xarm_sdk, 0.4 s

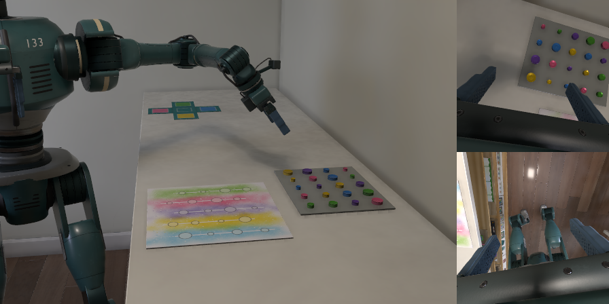R 347 -61 281, 0 0 -100, 0 -100 0, 110. L 248 635 150, 16 55 -82, 96 -28 0, 110. Base. Camera 1334 -53 510, -85 42 -33, 45 90 0
right.set_servo_cartesian([347.3, -60.6, 281.0, -179.9, 0.0, -0.1])
right.set_gripper_position(850)
left.set_servo_cartesian([248.3, 635.3, 150.0, -179.9, -35.1, 73.6])
left.set_gripper_position(850)
base.move(0.0, 0.0, 0.0)

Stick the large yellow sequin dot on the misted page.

left.set_servo_cartesian([257.8, 651.8, 94.6, -180.0, -35.5, 67.8])
left.set_gripper_position(475)
